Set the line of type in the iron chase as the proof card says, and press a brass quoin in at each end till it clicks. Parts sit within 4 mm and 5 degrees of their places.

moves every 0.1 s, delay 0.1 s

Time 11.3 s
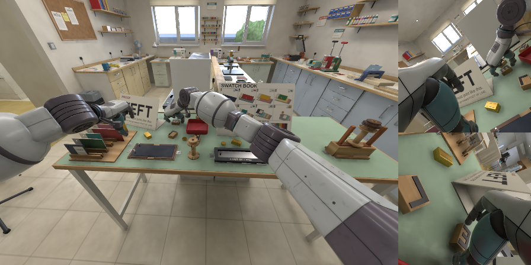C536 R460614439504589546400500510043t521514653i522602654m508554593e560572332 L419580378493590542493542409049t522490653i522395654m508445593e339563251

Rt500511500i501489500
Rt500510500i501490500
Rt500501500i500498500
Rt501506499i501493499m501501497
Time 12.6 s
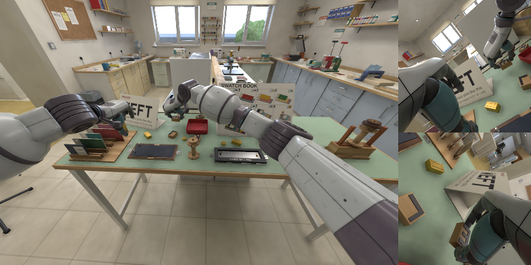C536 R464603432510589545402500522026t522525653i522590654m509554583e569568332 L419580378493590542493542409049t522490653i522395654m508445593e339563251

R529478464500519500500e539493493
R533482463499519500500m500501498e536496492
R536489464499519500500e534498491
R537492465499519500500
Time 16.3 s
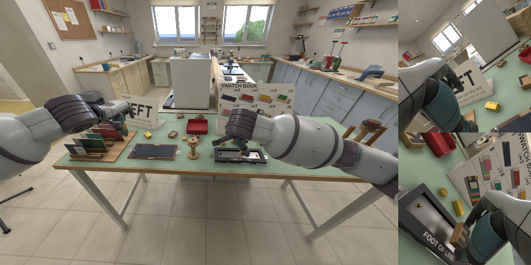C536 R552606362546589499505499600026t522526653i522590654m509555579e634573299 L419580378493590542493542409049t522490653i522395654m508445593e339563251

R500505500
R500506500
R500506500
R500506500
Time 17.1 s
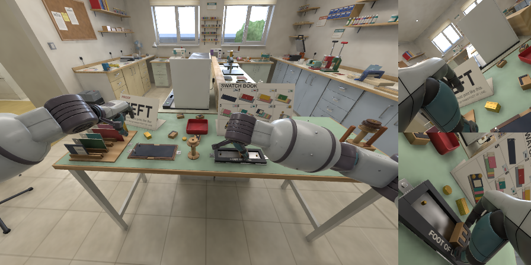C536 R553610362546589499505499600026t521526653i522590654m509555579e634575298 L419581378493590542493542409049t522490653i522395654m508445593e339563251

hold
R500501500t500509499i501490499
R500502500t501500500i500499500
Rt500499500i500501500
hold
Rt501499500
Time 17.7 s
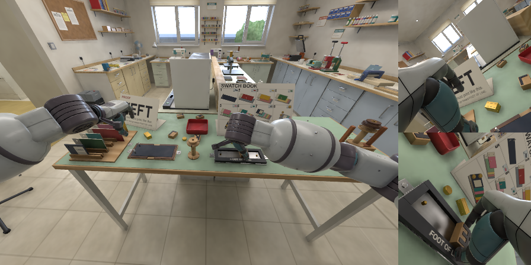C536 R552610362546589499505499600029t520524653i522592655m509555579e634575298 L419581378493590542493542409049t522490653i522395654m508445593e339563251

Rt501498500i500500499
R500501500t501494500i500504500m500500501
R500500500t502489500i500509500m500499507
R500497500t502484500i500513500m500498509e501495501
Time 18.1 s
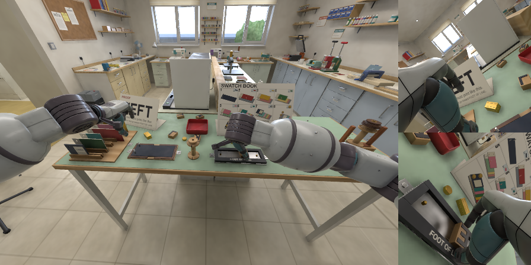C536 R552610362546589499505499600032t520522653i522595654m509555580e634575298 L419581378493590542493542409049t522490653i522395654m508445593e339563251

R501493500t502484500i500509500m500499509
R502486501501500501500t501491500m500501507
R505481503502500501500t499500500
R512477509505500502500t499504500m500501503
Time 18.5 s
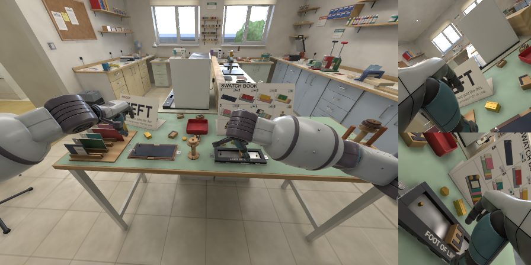C536 R553606362545589500505498600053t523506653i522605654m509554591e634573298 L419581378493590542493542409049t522490653i522395654m508445593e339563251

R520477515507500503500
R530479523507500504500
R537485529506500504500e525485477
R541493534503501503500e521485480
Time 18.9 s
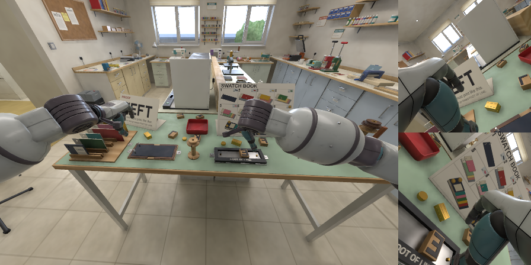C536 R562598370542591507505490599050t521510653i522605654m509554593e640569293 L419581378493590542493542409049t522490653i522395654m508445593e339563251

R541500535499502502500
R537507533494503502500
R532510528492503501500
R522510520493502500500
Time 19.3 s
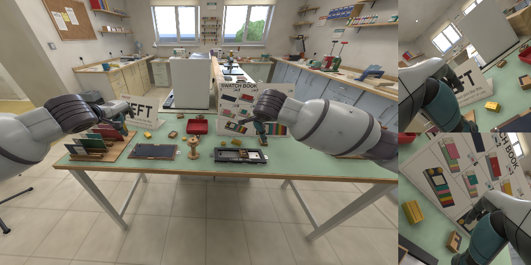C536 R577598383539592502509494599050t521510653i522605654m509554593e646564288 L419580378493590542493542409049t522490653i522395654m508445593e339563251

R513508513496502500500
R505504506498501500500
R502502502
hold
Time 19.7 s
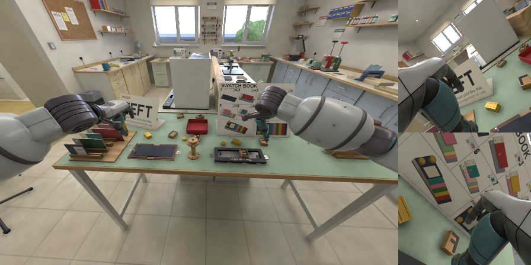C536 R582601387539592495511501599050t521510653i522605654m509554593e645565289 L419580378493590542493542409049t522490653i522395654m508445593e339563251

hold
R502503500t500505500i500496500
R503507500t500506500i500494500
R505512500t500506500
R507516500500501499500t500501500i500499500
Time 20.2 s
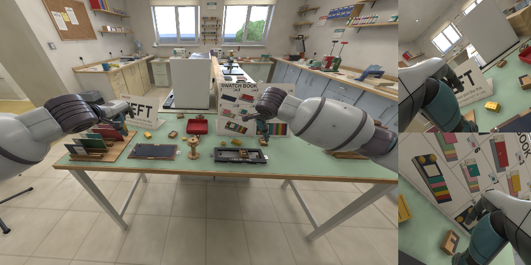C536 R583602387539592496511500599045t521513653i522602654m509554593e645565288 L419580378493590542493542409049t522490653i522395654m508445593e339563251

R508519500t500505500i500495500m500500499
R506519500t500501500i500499500m500500501
R504517500t500503500i500497500m500500501
R502513499i500501500m500500501
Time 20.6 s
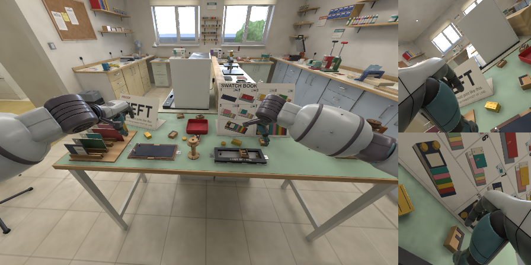C536 R586609387540592495512500599038t521517653i522598654m509555592e646567286 L419580378493590542493542409049t522490653i522395654m508445593e339563251

R501509500t500501500e502499498
R501506500
hold
hold
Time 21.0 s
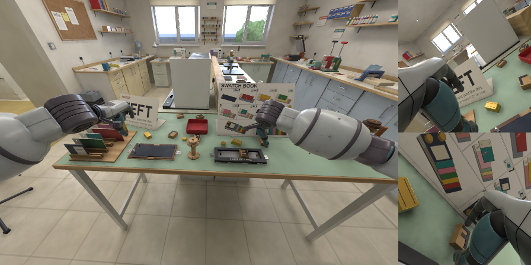C536 R586613387540592495512500599038t521518653i522598654m509554593e647568285 L419580378493590542493542409049t522490653i522395654m508445593e339563251

hold
R500500501t500503500i500497500 L505500503500501501500
R499500501t500506500i500493500 L511500508500503501500
Rt500510500i500490500 L522501515500505502500
Rt500501500i500497500 L530502522500507503500
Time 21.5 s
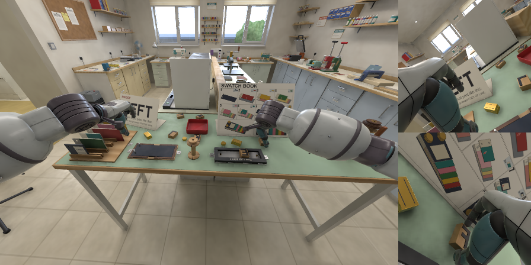C536 R586613387540592495512500599034t521521653i522595654m509554593e647568286 L421580379493590542491542410049t522490653i522395654m508445593e340563253

Rt500503500i500496500m500500499 L539503528499509504500e522504539
Rt501510498i501490498m500499496 L544503532499510505500e525501543
R500497501t501518497i502483497 L547503534500510506500
R500493500m500500496 L547504534500511506500
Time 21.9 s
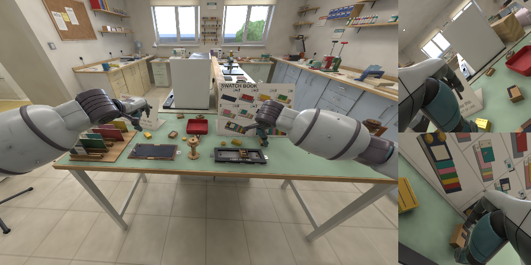C536 R586613387540592495512500599028t521524653i522591655m509554592e647568286 L436581389493590542478540411049t522490653i522395654m508445593e348565267

R497484498501500501500t501519497i502482497m500500496 L546504535500511506500
R492478494502499502500m500500496 L545505536499510506500e535497541
R483472489505498503500m500500496 L545506536499510507500e536493540
R476471484506498505500m500500496 L545505536499510507500
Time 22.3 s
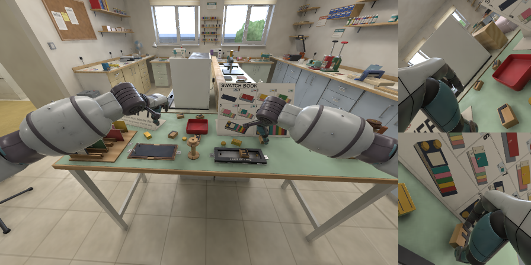C536 R585608386539592497511499599026t521526653i522590655m509554586e647566285 L454584403491590542462536415049t522490653i522395654m508445593e362566285

R468475480507497506500 L544508537499510508500
R462480477507497506500i503481496m500500496 L543508538499510508500
R457488475504497504500e493502509 L542510539498510509500e546490535
R455494475501498502500e485504517 L542511539498510509500e549488534
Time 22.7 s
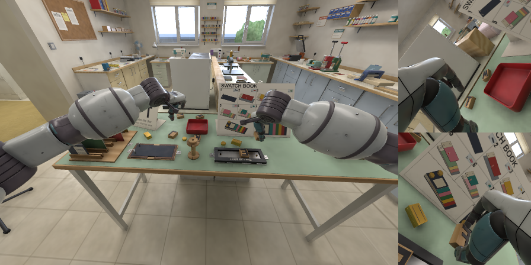C536 R572598380532594507508490599026t521526653i522590655m509554582e648566285 L472586418487590541447529420049t522490653i522395654m508445593e379563301

R455500476497499499500m500501498e476508527 L541512540498510509500e553487532
R455506478494500496500e468511532 L539514540497509510500e557488530
R459510481493500494500e466511533 L537517541497509510500e562489528
R464512484493500494500e468511529 L535517542497509510500
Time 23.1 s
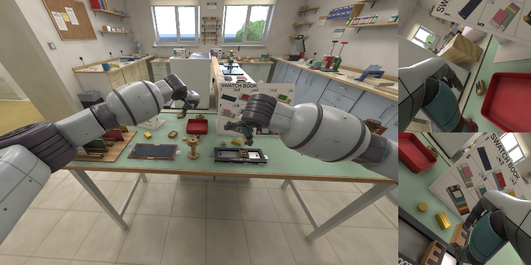C536 R554597370532594507506491599026t521526653i522590655m509555579e639568294 L488591434481590539433517427049t522490653i522395654m508445593e401557314

R473513487494500495500e474509522 L530519538497508510500
R480510490496500497500 L525516533497507509500
R487508493 L517513524498505506500
R492505495498500499500 L510510516499503504500
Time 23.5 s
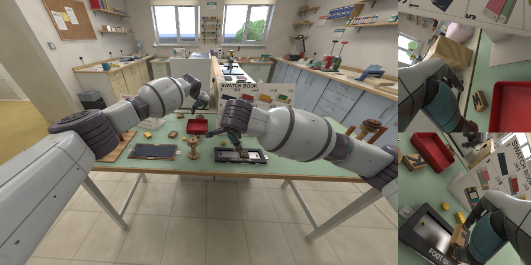C536 R543602364539592500505498600026t521526653i522590655m509555579e629572303 L501598448473589537424503435049t522490653i522395654m508445593e428553322

R496502498 L503505508
hold
L498500500501500500500
R500500500
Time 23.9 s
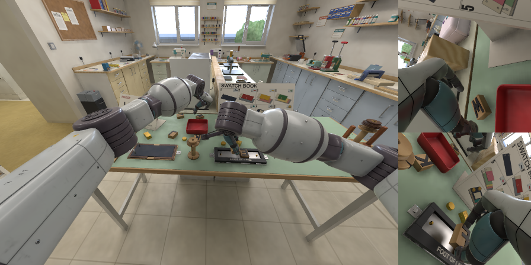C536 R541603363539592498505500600026t521526653i522590655m509555579e626573305 L504601453471588536422500437049t522490653i522395654m508445593e437553323

hold
Rt502518496i502482496m500501500
R501502500
R501503500501500500500
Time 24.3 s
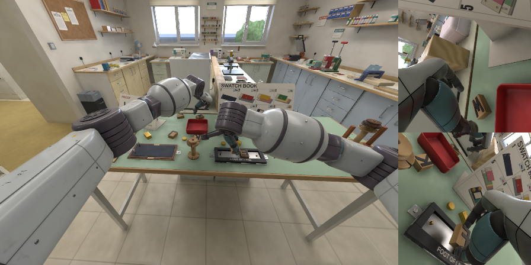C536 R541603363539592498505500600027t521526653i522590655m509556579e626573305 L503601453471588537422500437049t522490653i522395654m508445593e437553323

R501505500
R501505501
R501506501
R501506500500501499500
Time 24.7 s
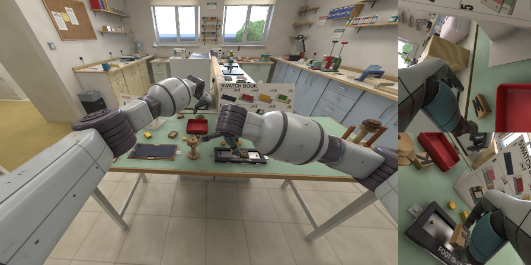C536 R541605363539592499505499600027t521526653i522590655m509556579e627574304 L503601453471588537422500437049t522490653i522395654m508445593e437553323

R502506499
R502505500500500500500
R502504500
R501504500
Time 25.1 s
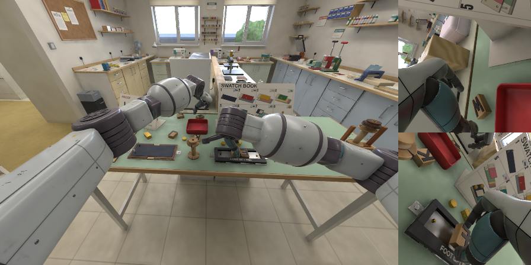C536 R542607363540592499506499600027t521526653i522590655m509556579e627575304 L503601453471588537422500437049t522490653i522395654m508445593e437553323

R500505500
R500505500
R500504500
R500503500
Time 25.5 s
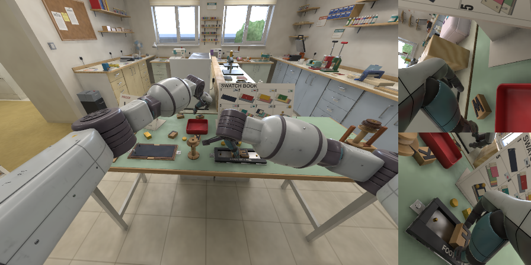C536 R542609363540592499506499600027t521525653i522590654m509556579e628576303 L503601453471588537422500437049t522490653i522395654m508445593e437553323

hold
hold
hold
R500501500t501510499i501491499 L500503501t500499500i500501500
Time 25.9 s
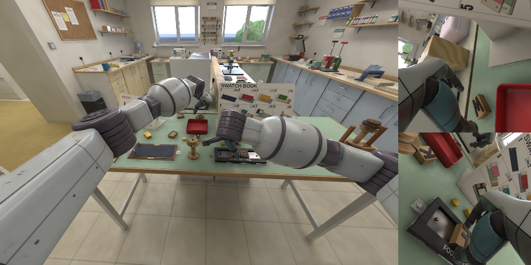C536 R542609363540592499506499600027t521525653i522590654m509556579e628576303 L503601453471588537422500437049t522490653i522395654m508445593e437553323

Rt500499500i500499500 L500507502500501500500t500494500i500506500m500500499
Ri500501500 L500512504t500498500i500502500m500500499
Rt500499500 L500515505500502500500t500495500i500504500
Ri500501500 L500518505t499500500i500499500m500500501
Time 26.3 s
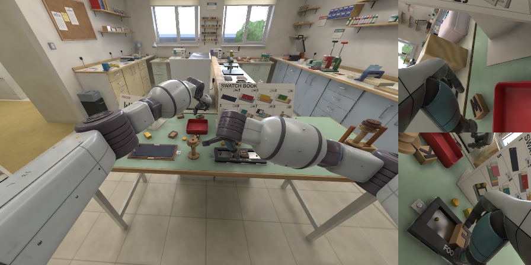C536 R542610363540592499506499600030t521523653i522591655m509556579e628576303 L503604454471588537421500438044t522486653i522399654m508445592e438555323

Rt500499500 L500518504
Rt501495500i500505500m500500501 L499516503500501500500t500501500
Rt501491500i500509500m500499506 L499512502
R500498500t501487500i500511500m500498509 L499508501
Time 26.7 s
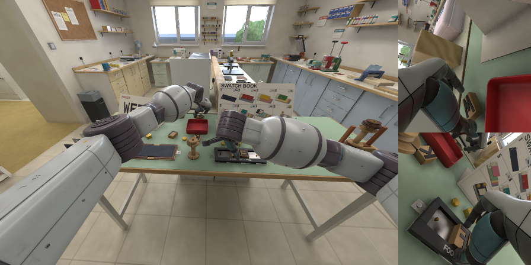C536 R542610363540592499506499600034t521521653i522595655m509556579e628576303 L503611455472588537420500440044t521486653i522398654m508445593e441558323

R500496500t501486500i500509500m500498509 L500505501
R500492500t500492500m500500507
R500489500t500499500m500500505
R500486500t499503500
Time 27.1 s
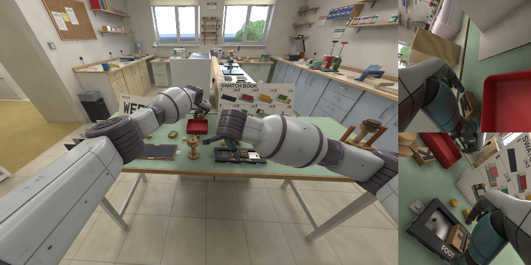C536 R542608363540592499506499600052t522507653i522605655m509554590e628576303 L503613456472588538420500440044t521486653i522398654m508445593e442559323

R500486500m500500502e499491504 L499500500
R500489500
R500493500
R500496500
